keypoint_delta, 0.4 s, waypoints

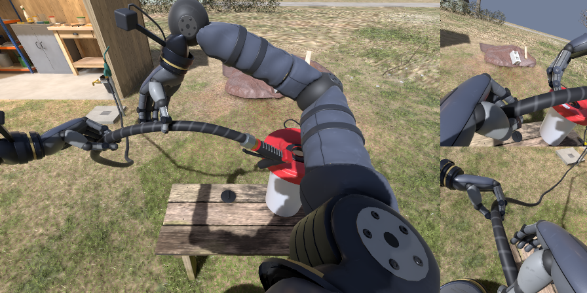R -154 235 363, -7 86 -50, -71 31 64, 70, tips 11 0 122, 21 85 126, 4 85 125, -12 86 121, -28 87 109. L -268 292 374, 82 55 15, 4 21 -98, 0, tips 16 -37 123, 21 -52 124, 4 -43 122, -13 -48 121, -26 -60 109. Head -45 39. Camera 1337, 0 63 78, 100 0 0

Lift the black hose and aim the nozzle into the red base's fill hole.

R516464525509498494490503508t497496500i500508500m500508500r500508500l500507498 L508481493507486516501491515t507457475i499523488m501507496r502505498l499503500
